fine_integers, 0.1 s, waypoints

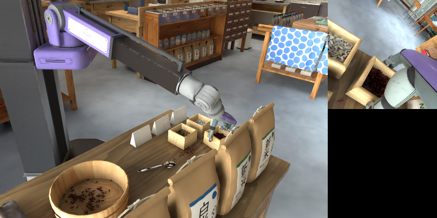R 720 -422 726, 0 -1 -100, 84 55 -1, 83, tips 15 0 122, 24 101 120, 6 96 123, -8 28 65, -17 31 56. Camera 441 -1275 1300, 5 88 -47, 100 -4 3
71997,-42244,72640,14947,27592,-129,8276,1499,48,12240,2365,10084,12002,623,9565,12312,-761,2833,6454,-1673,3096,5622

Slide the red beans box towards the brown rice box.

71223,-40761,72629,12625,28768,4,6781,1552,1972,12209,2308,9468,12142,566,8696,12308,-789,2873,6428,-1631,3109,5676
